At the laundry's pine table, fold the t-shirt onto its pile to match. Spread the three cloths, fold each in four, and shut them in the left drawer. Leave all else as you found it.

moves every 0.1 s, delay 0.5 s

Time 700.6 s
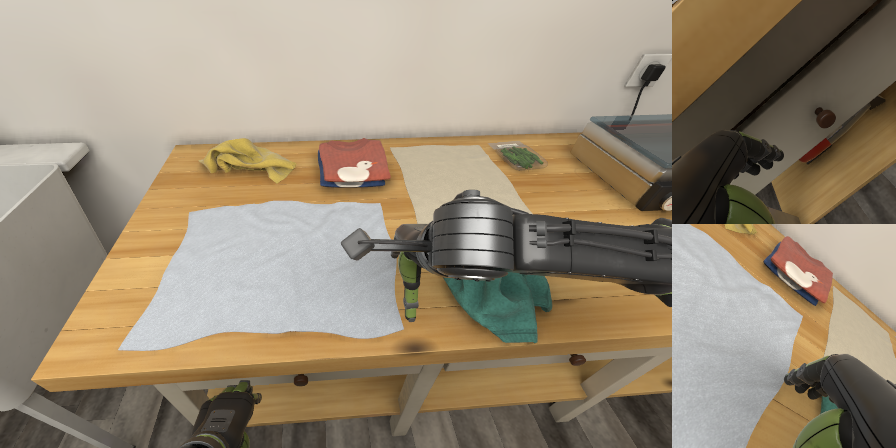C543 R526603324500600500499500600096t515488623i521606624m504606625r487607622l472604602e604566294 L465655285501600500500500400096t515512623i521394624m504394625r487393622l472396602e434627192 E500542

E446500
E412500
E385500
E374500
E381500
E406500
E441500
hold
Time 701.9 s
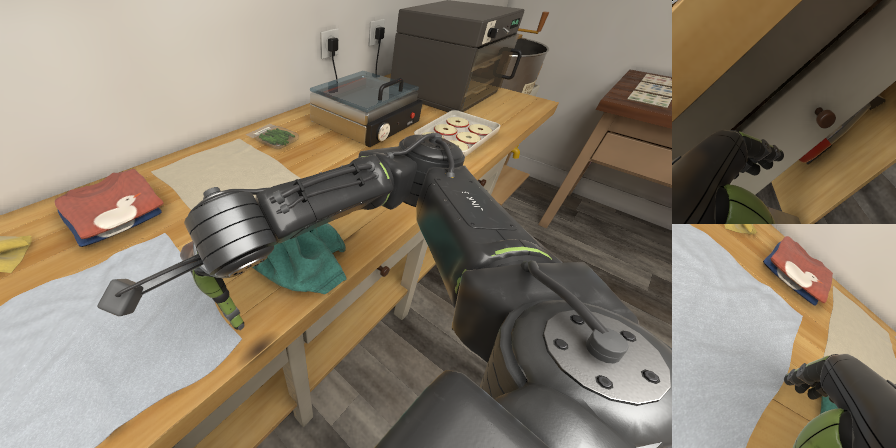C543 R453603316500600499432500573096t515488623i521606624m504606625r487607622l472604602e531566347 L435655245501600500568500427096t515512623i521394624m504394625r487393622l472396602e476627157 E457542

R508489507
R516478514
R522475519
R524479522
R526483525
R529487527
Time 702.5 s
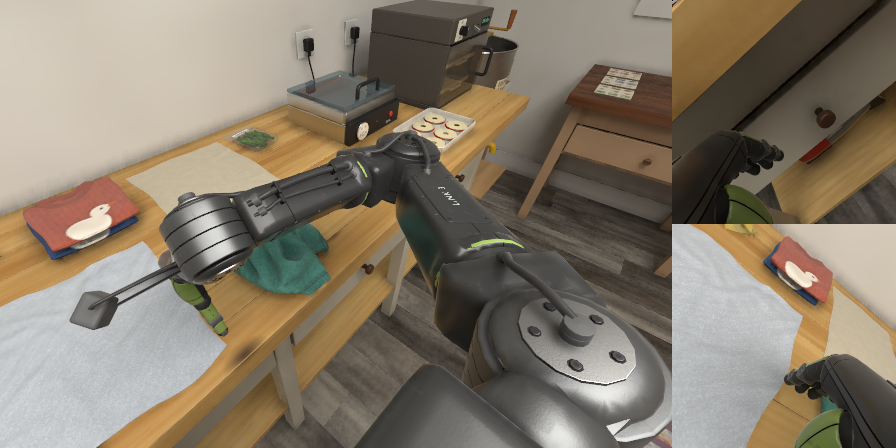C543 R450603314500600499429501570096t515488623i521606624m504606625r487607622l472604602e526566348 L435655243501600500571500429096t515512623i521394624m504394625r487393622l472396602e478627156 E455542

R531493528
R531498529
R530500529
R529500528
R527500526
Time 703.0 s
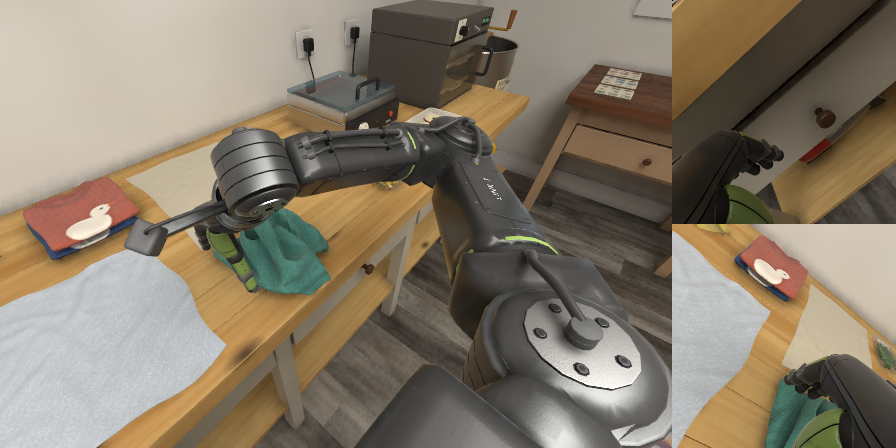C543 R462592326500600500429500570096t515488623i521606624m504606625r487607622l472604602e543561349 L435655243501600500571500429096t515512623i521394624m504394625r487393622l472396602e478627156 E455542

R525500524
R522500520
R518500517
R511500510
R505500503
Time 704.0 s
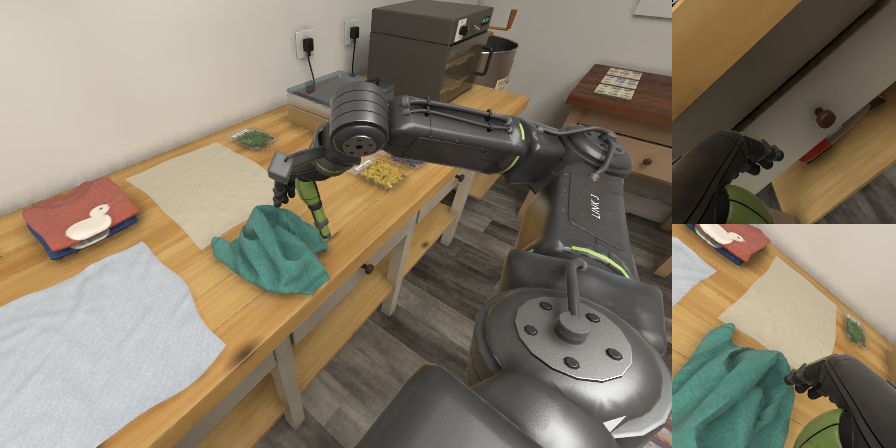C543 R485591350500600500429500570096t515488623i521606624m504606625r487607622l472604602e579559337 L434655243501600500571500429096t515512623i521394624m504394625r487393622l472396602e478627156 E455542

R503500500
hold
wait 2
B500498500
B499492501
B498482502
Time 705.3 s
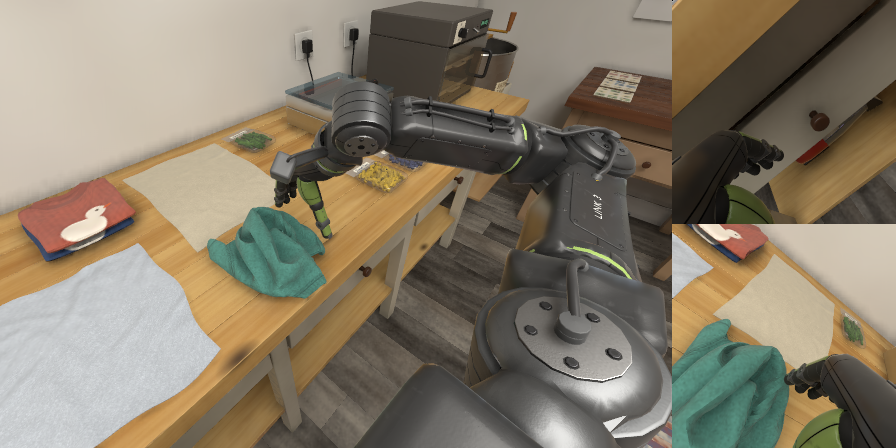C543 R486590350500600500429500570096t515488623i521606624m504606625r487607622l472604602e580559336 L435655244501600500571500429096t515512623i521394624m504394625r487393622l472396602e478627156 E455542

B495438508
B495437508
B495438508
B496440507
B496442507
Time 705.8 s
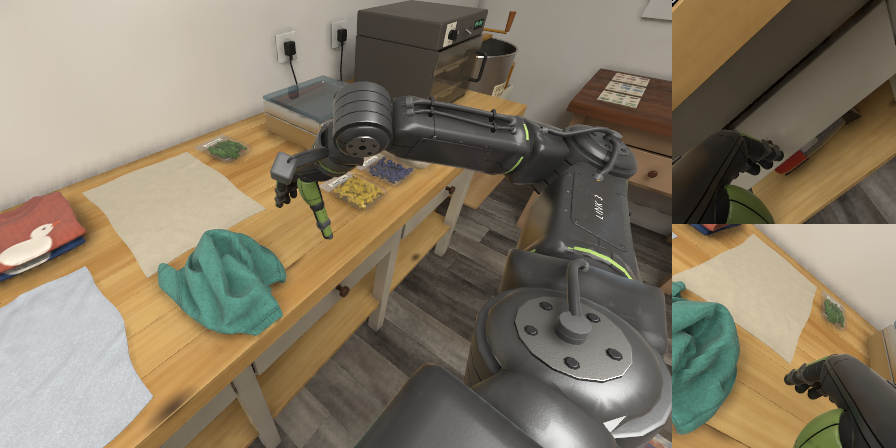C543 R486591349500600499429500570096t515488623i521606624m504606625r487607622l472604602e578559332 L435655242501600500571499429096t515512623i521394624m504394625r487393622l472396602e476626152 E455542

B497447506
B497453505
B497460504
B497469504
B498478503
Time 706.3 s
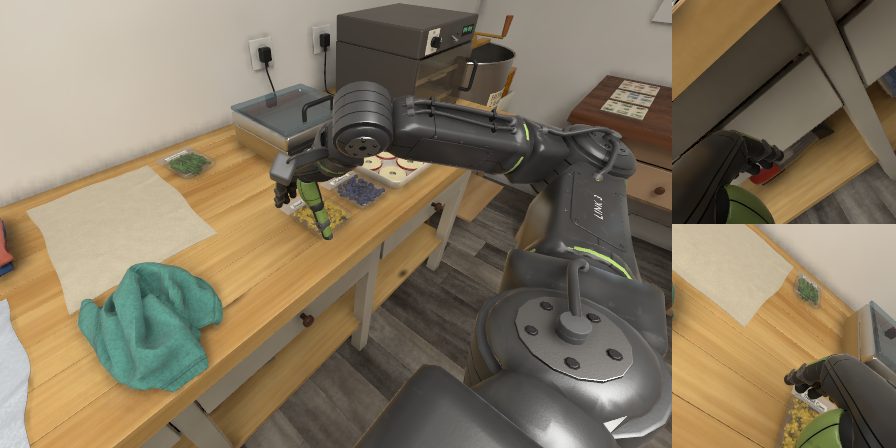C543 R486591348500600500429500570096t515488623i521606624m504606625r487607622l472604602e580559334 L434655241500600500571500429096t515512623i521394624m504394625r487393622l472396602e478626153 E455542

B499488502
hold
hold
hold
hold
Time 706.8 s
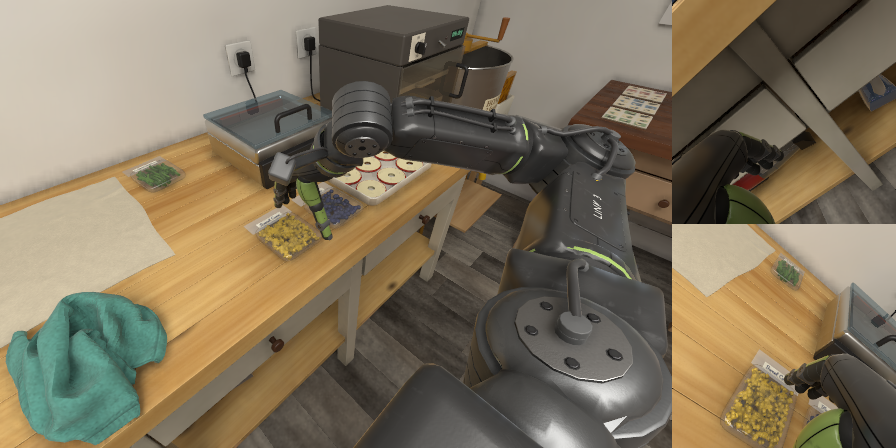C543 R485591348499600499429500570096t515488623i521606624m504606625r487607622l472604602e579559334 L434655241500600500571500429096t515512623i521394624m504394625r487393622l472396602e478626152 E455542

hold
hold
hold
hold
R500497498 L500498499
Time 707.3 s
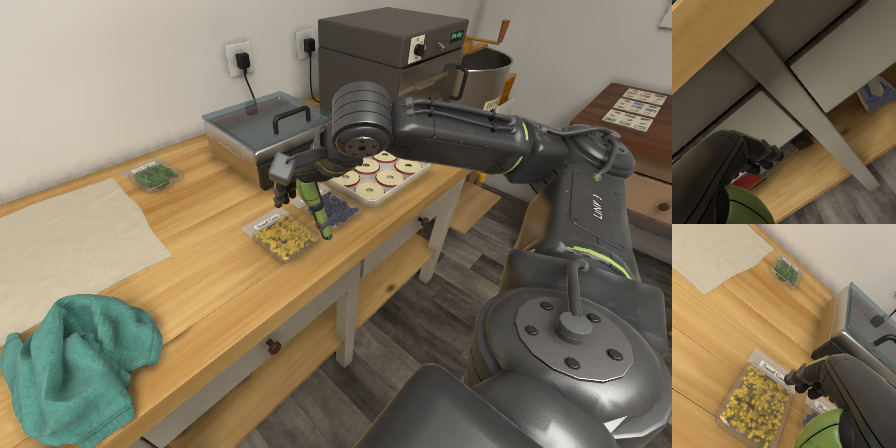C543 R486590348500600500429500570096t515488623i521606624m504606625r487607622l472604602e580559335 L435655241501600500571500429096t515512623i521394624m504394625r487393622l472396602e478626153 E455542

R500492498e494494503 L501493499e496496505
R500486499e495486503 L501486499e497488505
R500480499e495481503 L500480499e497483505
R501475499e494480504 L500476499e496483507
R501473498e493479504 L500474499e496483507
R500476498e494479504 L501477499e496483506
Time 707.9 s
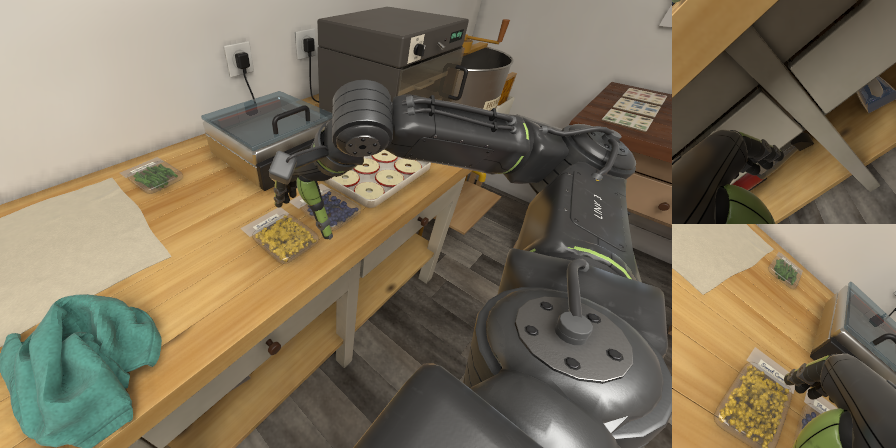C543 R486590348500600499429500570096t515488623i521606624m504606625r487607622l472604602e580559334 L435654241501600500571499429096t515512623i521394624m504394625r487393622l472396602e478626153 E455542

R500479498e494480504 L501480498e496483505
R500480499e494481504 L500481498e496483505
R501480498e494481504 L500480499e496483506
R501479498e494480503 L500480499e496483506
R501479498e494480503 L501480499e496483506
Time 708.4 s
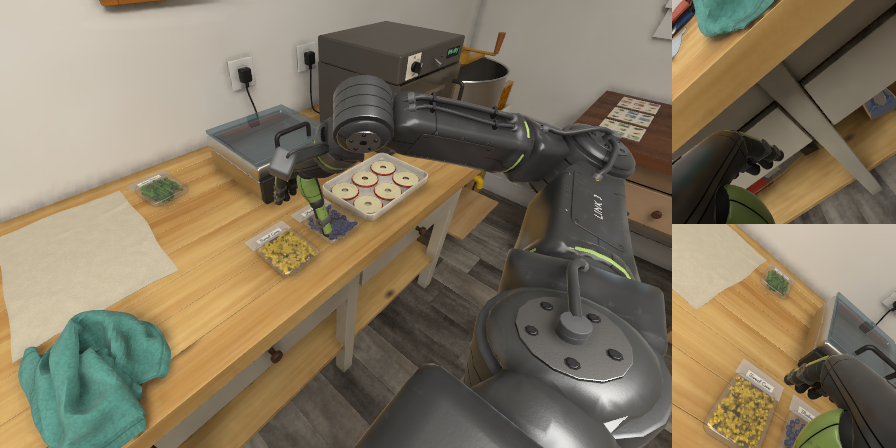C543 R486589348500600500429500570096t515488623i521606624m504606625r487607622l472604602e580560334 L435653241501600500571500429096t515512623i521394624m504394625r487393622l472396602e478627154 E455542

R500479499e494481504 L501480498e496483506
R500479499e494481504 L501480498e496483506
R500479499e494480504 L500480498e496483506
R501480498e494481504 L500481499e495484506
R501481498e494482504 L500482499e495484506
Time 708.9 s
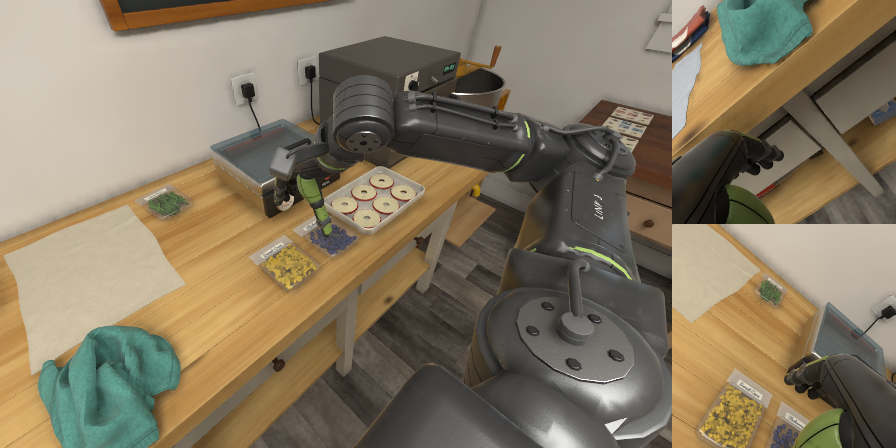C543 R486589348500600500429500570096t515488623i521606624m504606625r487607622l472604602e580560334 L435653241501600500571500429096t515512623i521394624m504394625r487393622l472396602e478627153 E455542

R501484498e495482503 L501486499e496483505
R500490498e495487503 L501492498e497488504
hold
hold
R501499499
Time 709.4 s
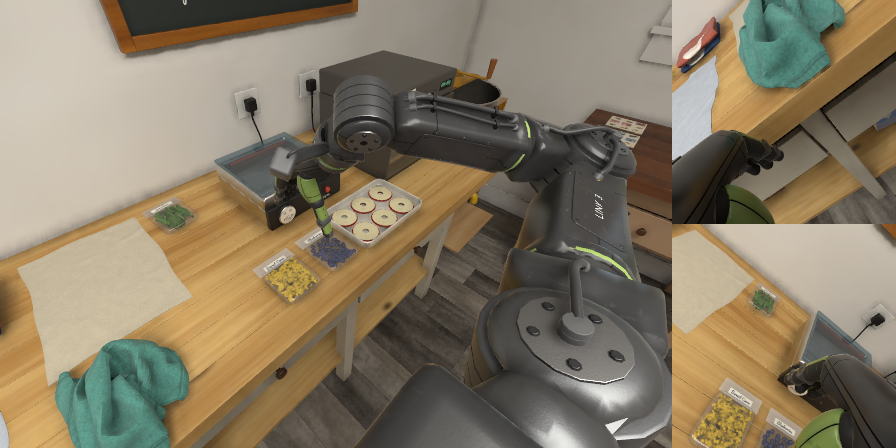C543 R486589348500600500429500570096t515488623i521606624m504606625r487607622l472604602e580559334 L435653241501600500571500429096t515512623i521394624m504394625r487393622l472396602e479627153 E455542

hold
hold
L500500499 E505501
E525506
E555514
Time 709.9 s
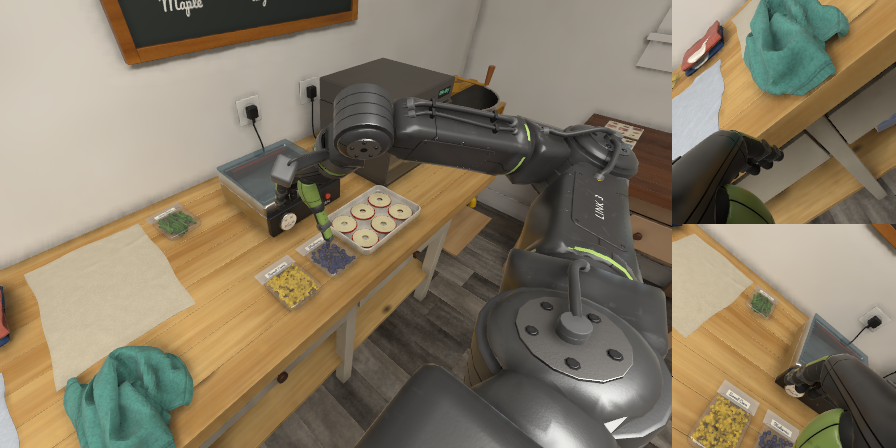C543 R486591347500600499429500570096t515488623i521606624m504606625r487607622l472604602e581559334 L435655241501600500571499429096t515512623i521394624m504394625r487393622l472396602e479625152 E455542

E590524
E617531
E633535
E633535
E618531
E590524
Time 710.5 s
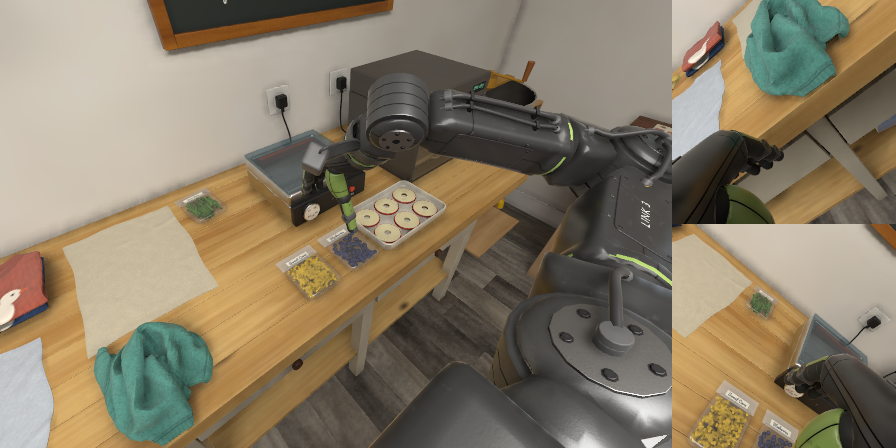C545 R502590349500600500439500579096t515488623i521606624m504606625r487607622l472604602e594558322 L437654249501600500561500421096t515512623i521394624m504394625r487393622l472396602e469625156 E462544

E554514
hold
hold
hold
hold
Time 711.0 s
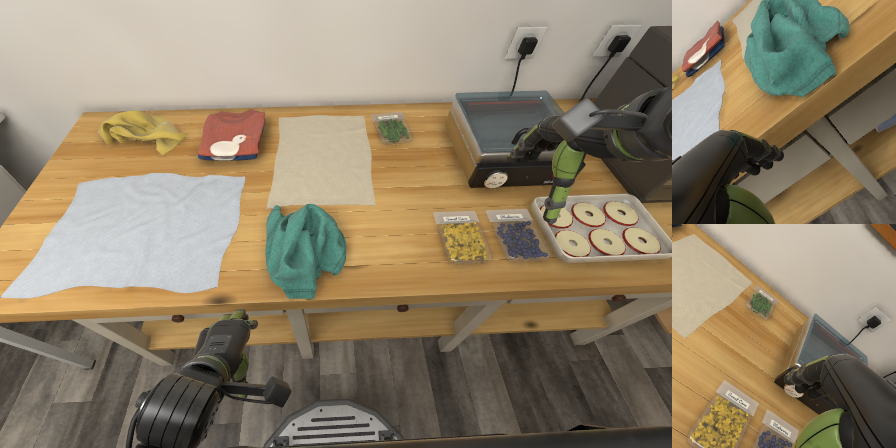C555 R576586324499600500500500600096t515488623i521606624m504606625r487607622l472604602e632554246 L464650285500600500499500400096t515512623i521394624m504394625r487393622l472396602e432621192 E500554

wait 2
R497500499500499500500t500506501i500494501m500493500r500493500l500495503 L497500499500502500500t500494501i500506501m500507500r500507500l500505503
R495500500t500512501i500488501m500488500r500488500l500491505 L494500500500505500500t500489501i500512501m500512500r500512500l500509505
R492501501500497500500t500513501i500486501m500488500r500488500l501491504 L491501502500508500500t500487501i500514501m500512500r500512500l501509504
R489501502500496500500t500512500i500489500m500488500r500488500l501490504 L488502504500512500500t500488500i500511500m500512500r500512500l501510504
R486502503500495499500t500512500i500489500m500488500r500488500l500492503 L485500505501514500500t500488500i500511500m500512500r500512500l500508503
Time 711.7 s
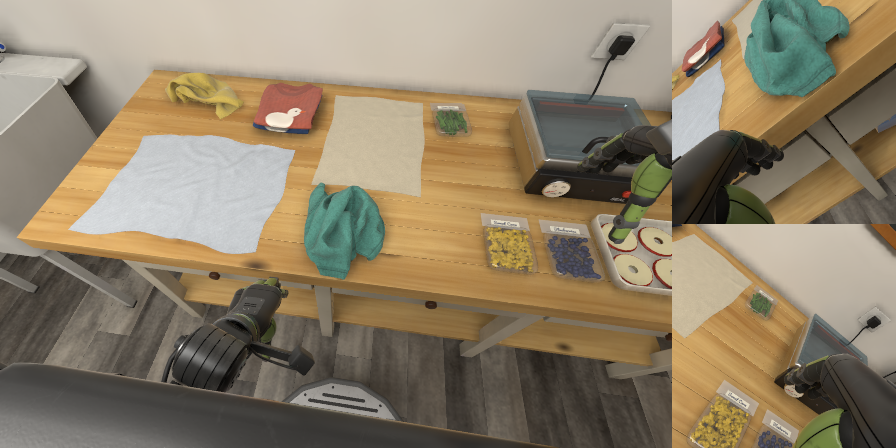C557 R588585313499600500513500599096t515488623i521606624m504606625r487607622l472604602e633553229 L472650290500600499486500401096t515512623i521394624m504394625r487393622l472396602e427620201 E508556

R484503503500495499500t500512500i500489500m500488500r500488500l500484502 L483498505501516500500t500488500i500511500m500512500r500512500l500510502
R483505503500495500500t500512500i500489500m500488500r500488500 L482496505500516500500t500494500i500502500m500501500r500505500l500506500
R483505503500495500500t500511500i500489500m500488500r500489500l500491499 L482496506500516500500t501480498i500509499m500504499r500504500l500505500
R482506503500494500500t500508500i500495500m500495500r500495500l500498499 L481493508500517499500t500497500i500503500m500502500
R482507502500493500500t500502500i500496500m500496500r500496500l500497500 L480488510500517499500t501483497i500512498m500509499
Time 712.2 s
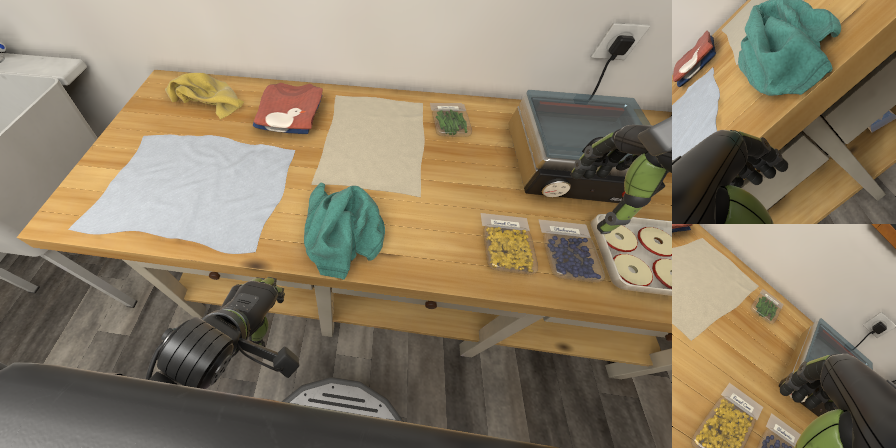C557 R585586314499600500510500600073t515502624i521590626m504592625r488592622l473593608e633554231 L468650291500600499474499403074t515498624i521410626m504408625r488408622l473407608e419619205 E508556

R482509502500492500500t500498500m500499500l500498500 L480482512500516500500t499507500i500498500m500502500
R481510503501492500500t500506499i500494499m500496499 L482478513500515500500
R480511503501492500500t500501500i500499500m500499500 L489476514500513500500t499511501
R479512503500492500500t500501500i500501500 L497476514500509499500
R479512503500493500500 L501475516
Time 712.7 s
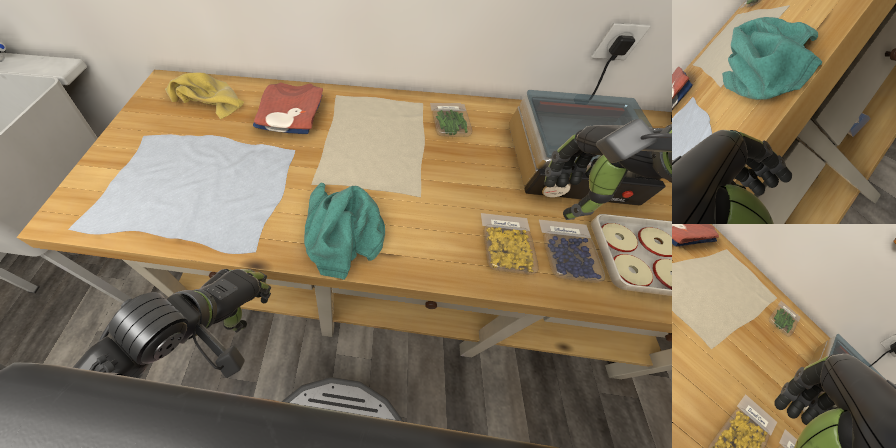C557 R577588316500600500500500600039t515520625i521574626m504574625r488574622l473576609e632555239 L459648295500600500446500416043t516478624i521423625m504419625r488419622l472418609e396611216 E508556

R478512504500493500500 L503474519500501500500
R477513504500493500500 L505473522
R477514504500493501500 L505474524
R477514504500493501500 L505476525
R477514503500493500500 L506479525
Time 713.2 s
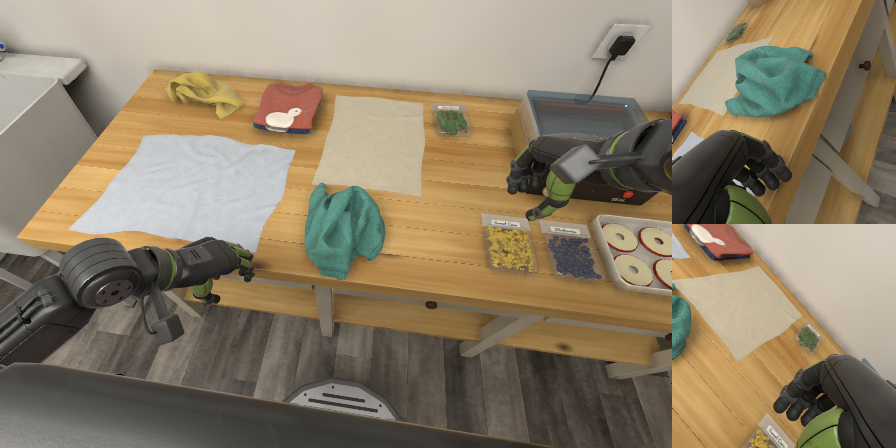C557 R566594318500600500485500599034t515522624i521571625m504571625r488572622l473574609e631559246 L452636303500600500427500432049t515485624i521421625m504421625r488420622l472418610e381598232 E508556

R476514503501492500500e487508522 L508481526500498499500
R477513504501493500500 L510484525500496499500e523511539
R478513504500493500500 L514486525500496500500e527512540
R478513503500493500500 L518488525501496500500
R480512503500494500500 L518490523501497500500
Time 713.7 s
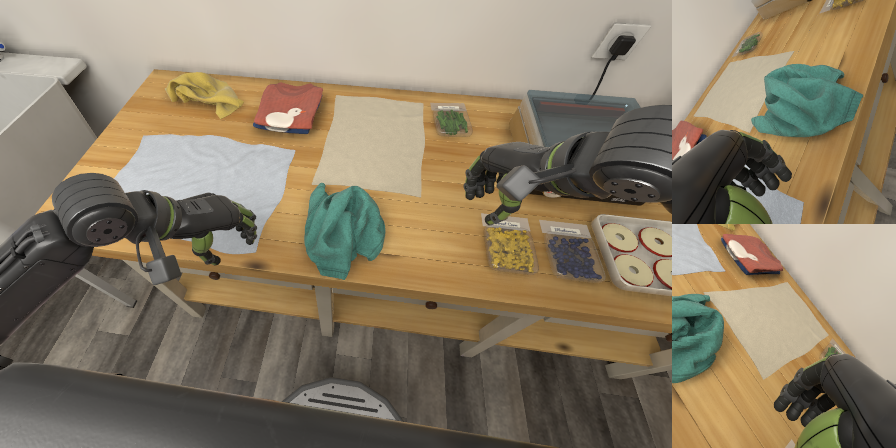C557 R555601321500600499472500596035t515522624i521572625m504572625r488572622l473574609e626563255 L455622315500600500426500432050t515486624i521421625m504421625r488420622l472418610e381597251 E508556

R483511502500495500500 L516493520501497500500
R488507501501496500500 L512496514
R492504500 L508498508500498499500
R496502499500499501500 L504498503
hold
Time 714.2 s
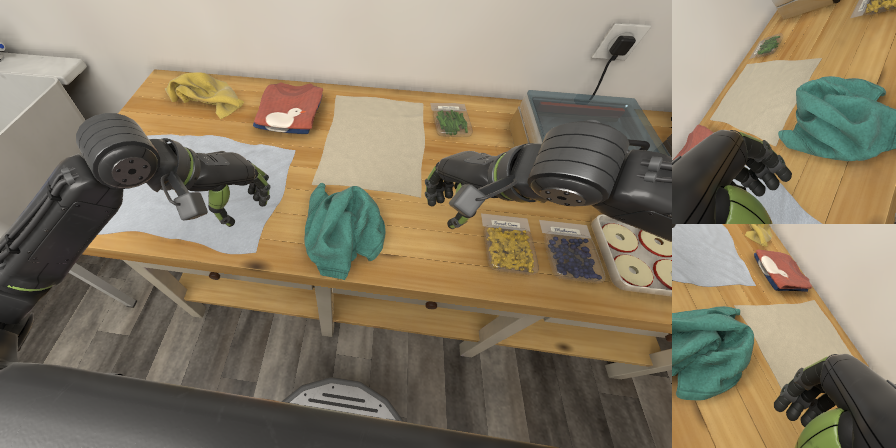C557 R542608323500600500459500591035t515522624i521572625m504572625r488572622l473574609e621568265 L462614330500600500430499429050t515486624i521421625m504421625r488420622l472418610e391601270 E508556

hold
R500500498
hold
hold
R499500498 L499501498
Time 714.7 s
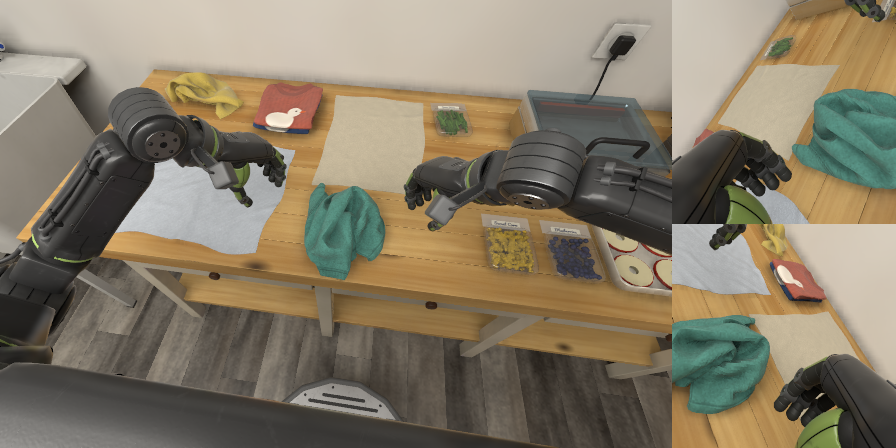C557 R536612325500600500454500589035t515522624i521572625m504572625r488572622l473574609e617571269 L468612337500600500433500426050t515486624i521421625m504421625r488420622l472418610e398602279 E508556

hold
L499500498
hold
L500500498
hold
L502501496500501500500
L504501493500503500500
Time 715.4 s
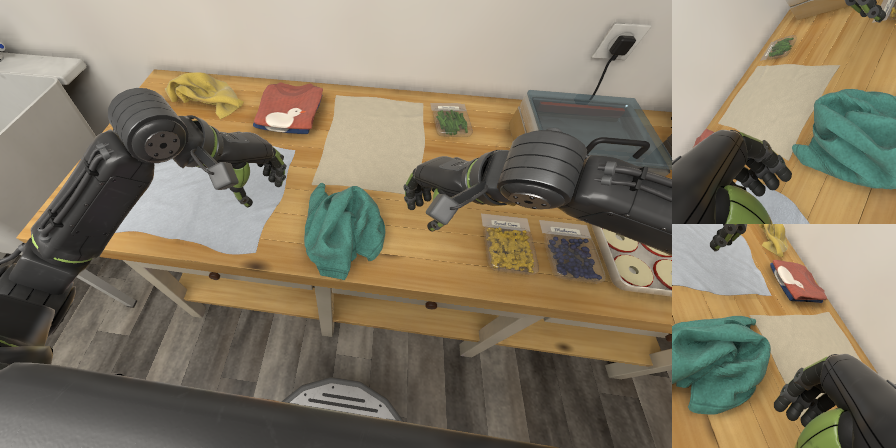C557 R536612324500600500454500589035t515522624i521572625m504572625r488572622l473574609e617571269 L467612337500600500433500426050t515486624i521421625m504421625r488420622l472418610e398602278 E508556

L509502489500507500500
L514504485500510500500
L518507481500513500500
L521509478500514500500
L521511479500515500500
L522513480500516500500
L522514481500517500500
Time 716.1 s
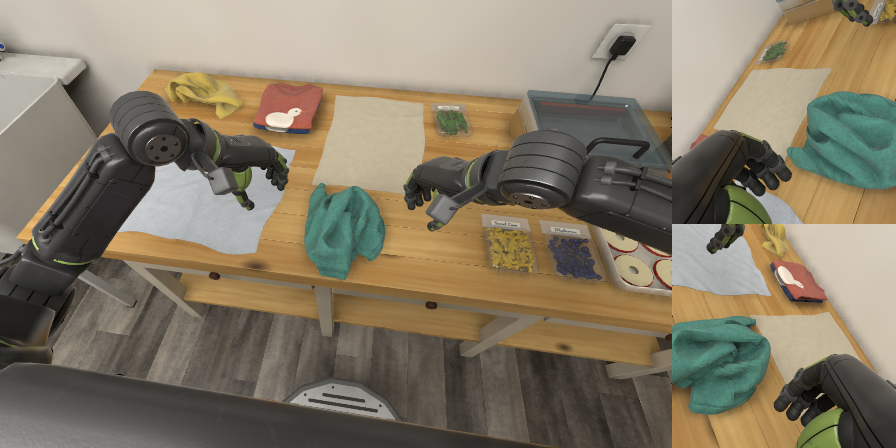C557 R536611324500600500454500589035t515522624i521572625m504572625r488572622l473574609e617571269 L469612335500600500429500430050t515486624i521421625m504421625r488420622l472418610e398602278 E508556

L521515483500516500500
L521516484500516499500
L522518485500516499500
L522521486500516500500
L521523488500515500500
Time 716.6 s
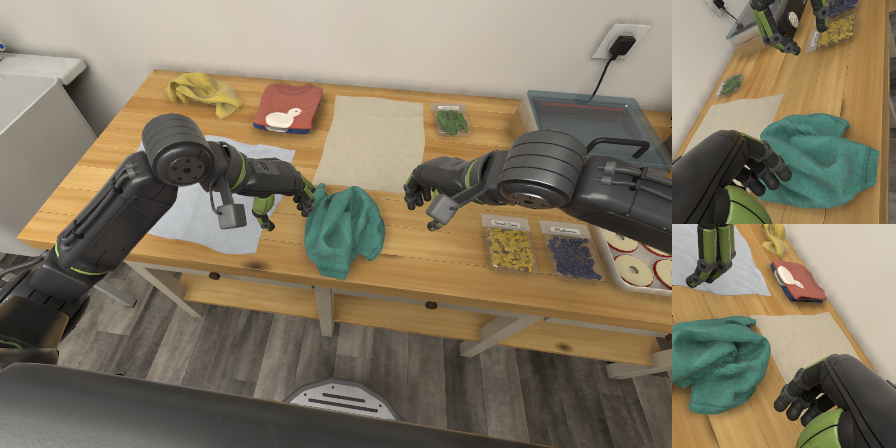C557 R536611324500600500454500589035t515522624i521572625m504572625r488572622l473574609e617571269 L480617325500600500413500451050t515486624i521421625m504421625r488420622l472418610e401605278 E508556

L516525490500513500500
L509528494500510500500
L504529497500506500500
L501527499
L500522500
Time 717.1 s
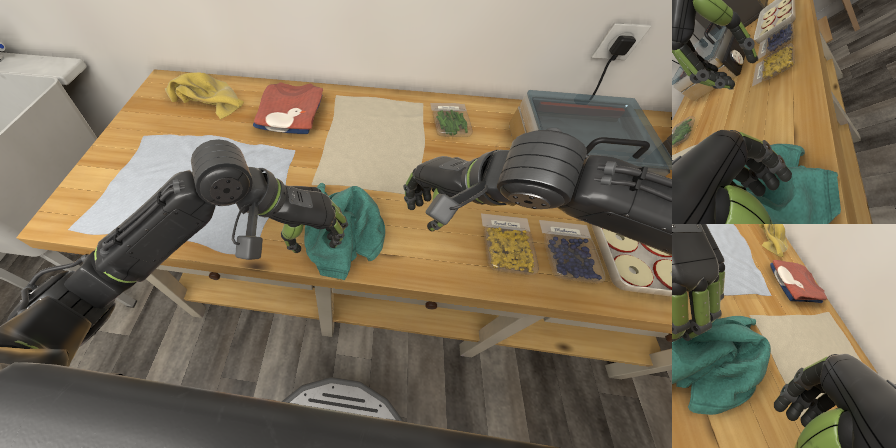C557 R536611324500600500454500589035t515522624i521572625m504572625r488572622l473574609e617571269 L492627317500600500402500480050t515486624i521421625m504421625r488420622l472418610e408609279 E508556

L500517499
L500510499
L499504499501500500500
Lm500499501
L499501499500500500500
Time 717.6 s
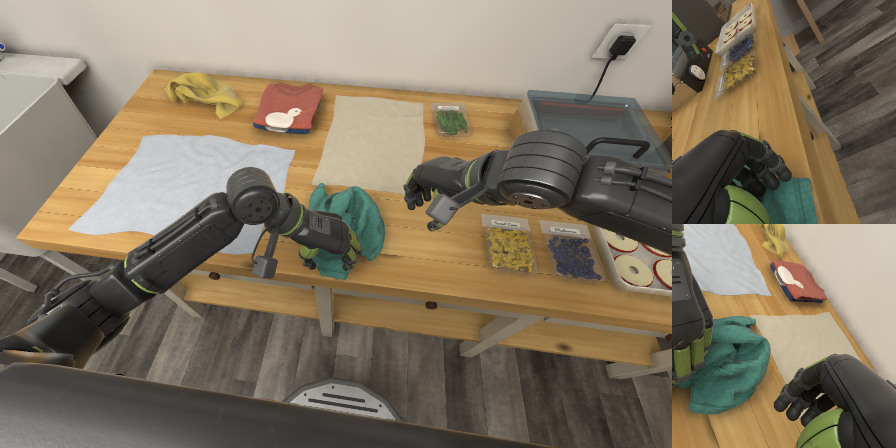C557 R536611324500600500454500589035t515522624i521572625m504572625r488572622l473574609e617571269 L497641314500600499400500495050t515486624i521421625m504421625r488420622l472418610e411613277 E508556

hold
hold
L499502500
L500503500
L500504500m500498501
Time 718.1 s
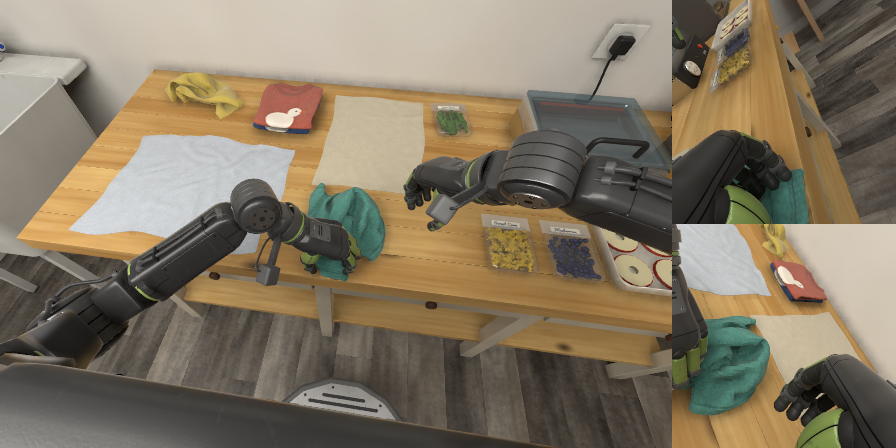C557 R536611325500600500454500589035t515522624i521572625m504572625r488572622l473574609e617571269 L497645315500600500400500495050t515486624i521421625m504421625r488420622l472418610e410614275 E508556

L499504500
L499504500m499497501
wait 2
Lt500495500i500505500m500503501r500505500l500503500
Lm500504501
Lt500495500m500504500r500505500l500503500
Lt500496500i500505500m500504500r500505500l500503500
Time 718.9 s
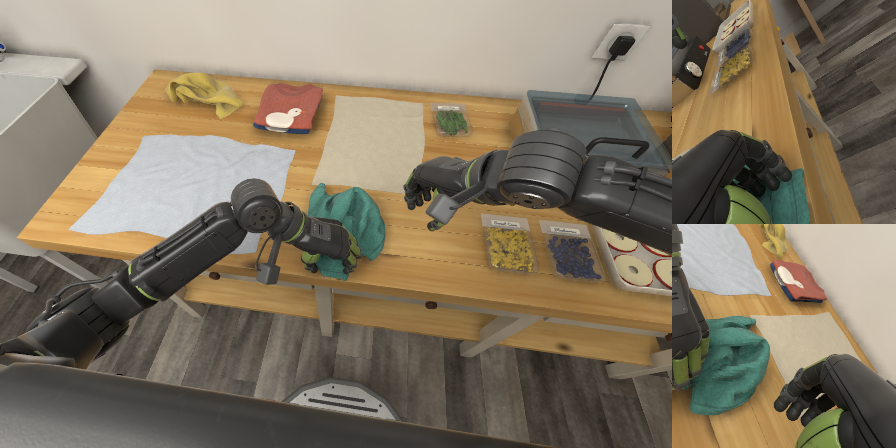C557 R536611325500600500454500589035t515522624i521572625m504572625r488572622l473574609e617571269 L498646315501600500400501496050t515486624i521421625m504422625r488420622l472418610e411614275 E508556

Lt500496500m500504500r500505500l500504500
Li500505500r500505500
Lt500497500i500505500m500503501r500505500l500504500
Lt500496500i500505500m500503501r500505500l500504500
Li500505500m500503501r500505500l500504500
Lt500496500i500505500m500504501r500506500l500504500
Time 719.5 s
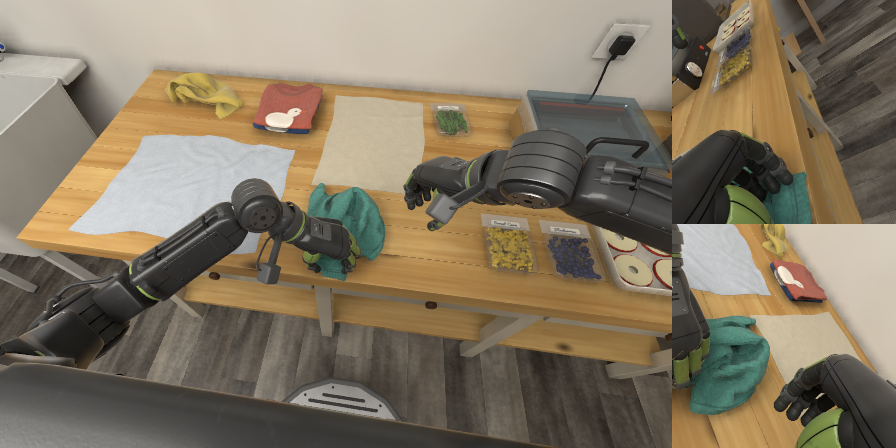C557 R536612325500600500454500589035t515522624i521572625m504572625r488572622l473574609e617571269 L498646315501600500400501496039t515480624i521426625m504426624r488426622l472422610e411614275 E508556

Lt500496500i500505500m500504501r500506500l500505500
Lt500496500i500506500m500504501r500506500l500505500
Lt500496500i500506500m500504501r500506500l500506500
Lt500496500i500506500m500504501r500506499l500506500
Lt500496500i500506499m500504500r500507499l500506500
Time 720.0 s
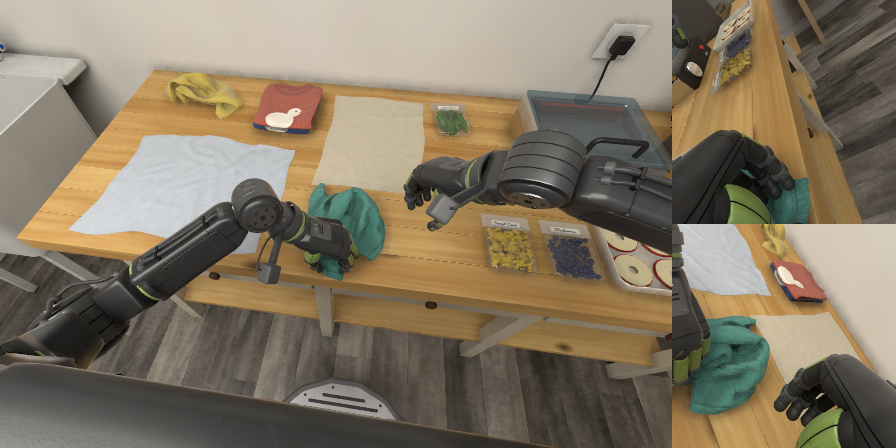C557 R536611325500600500454500589035t515522624i521572625m504572625r488572622l473574609e617571269 L498646315501600500400501495028t515475624i521432625m504432625r487433622l472428610e411614275 E508556

Lt500496500i500506499m500504500r500506499l500506500
Lt500495500i500506500m500504501r500505500l501506500
Lt500495500m500503501r500505500l501506500
Lt500495500i500505500m500503501r500505500l500506499
Lt500494500i500506499m500504501r500505500l500506499
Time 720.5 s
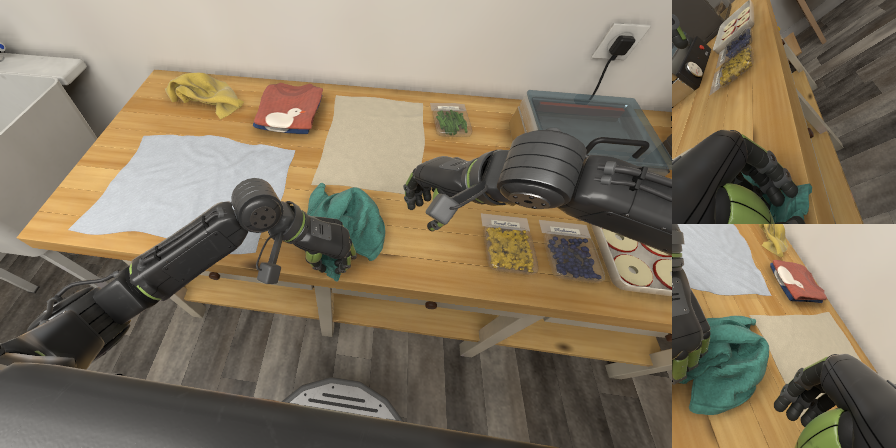C557 R536612325500600500454500589035t515522624i521572625m504572625r488572622l473574609e617571269 L498646315501600500400501495014t515469624i521441626m504441625r487443622l472438610e411614275 E508556

Lt500494500i500506499m500504501l500505500
Lt500492499m500505500
Lt501487496i499507498m500502499
Lt503470487i498515493m500507496
Lt506456476i497523489m501511494
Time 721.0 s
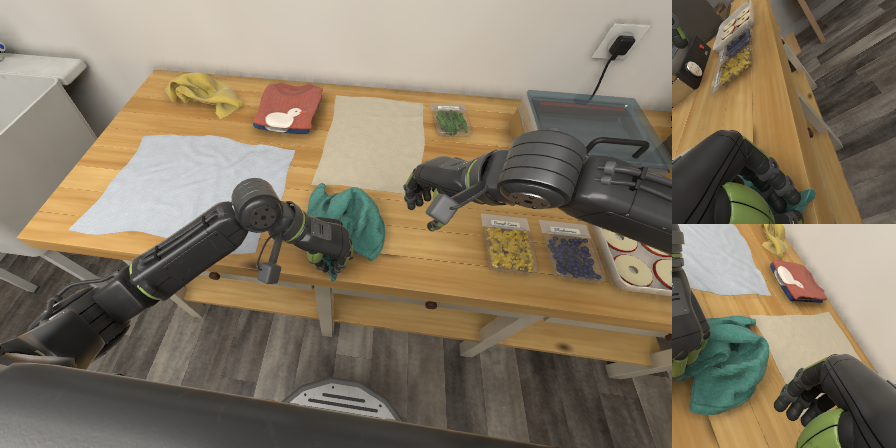C557 R536611325500600500454500589035t515522624i521572625m504572625r488572622l473574609e617571269 L498646315501600500400501495003t515464625i521447626m504446625r487450622l472446609e411614275 E508556

Lt507453472i497526486m501513493
hold
hold
hold
hold
hold
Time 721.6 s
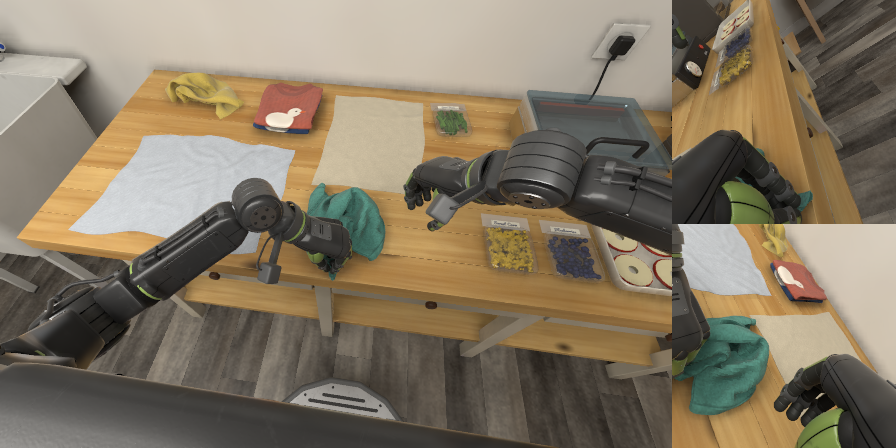C557 R536611325500600500454500589035t515522624i521572625m504572625r488572622l473574609e617571269 L498646315501600500400501496000t514462625i520449626m505449625r487453622l472451609e411614275 E508556

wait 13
L498501499
L498498499
L498493499500499500500e505501504
L498487500500498500500
L499483500500498500500
L498480502500498500500
L497481502500497500500
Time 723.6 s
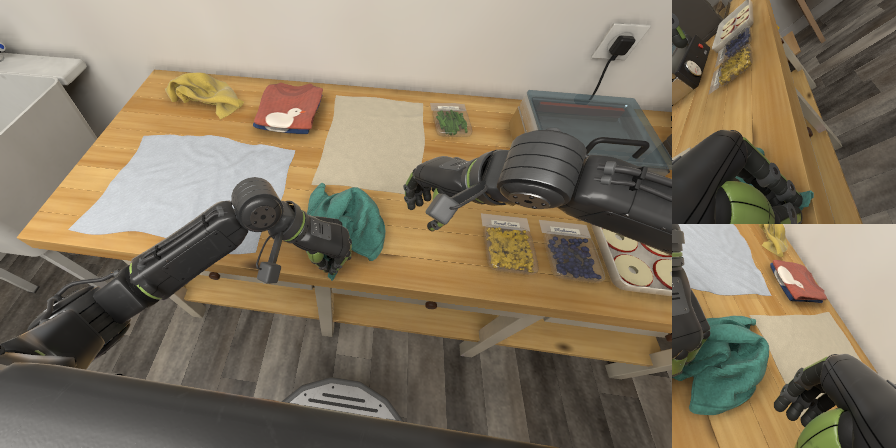C557 R536611325500600500454500589035t515522624i521572625m504572625r488572622l473574609e617571269 L497646315500600500400500495000t515460625i522450626m505450625r487453622l472451609e411614275 E508556

L497482502500497500500
L496482503500496500500
L495483504500496500500
L494483504500496500500
L493483505500495500500
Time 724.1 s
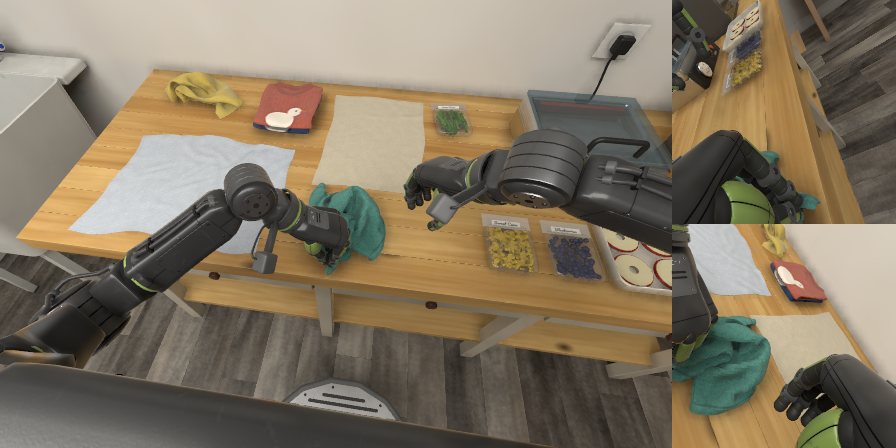C557 R536611324500600500454500589035t515522624i521572625m504572625r488572622l473574609e617570269 L496637316500600500400500492000t515459625i522450626m505450625r487453622l472451609e411613277 E508556

L491484506500495500500t507463475
L490484507500496500500
L490484508500496500500t508463476
L490485508500495500500
L488486508501495501500
